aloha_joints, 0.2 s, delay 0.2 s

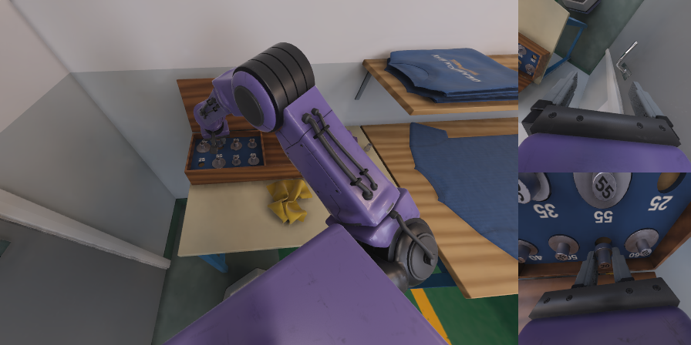R joints 130 -14 2 80 0 -33 45, 656 -172 98, 39 -12 -91, 29 96 0, 29. L joints 157 -14 -45 65 77 -135 18, 471 351 491, 0 0 -100, 0 100 0, 94. Torso joints 699. Base. Head -31 54. Camera 113 -38 615, 50 -30 -81, -52 -85 0
[2.748, -0.252, -0.786, 1.133, 1.351, -2.359, 0.314, 1.00, 2.274, -0.242, 0.027, 1.399, -0.001, -0.579, 0.787, 0.30, 0.699, 0.000, 0.000, 0.000, -0.548, 0.948]

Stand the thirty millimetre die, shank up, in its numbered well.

[2.749, -0.253, -0.786, 1.135, 1.350, -2.358, 0.313, 1.00, 2.249, -0.239, 0.024, 1.401, -0.012, -0.538, 0.771, 0.01, 0.699, 0.000, 0.000, 0.000, -0.547, 0.948]
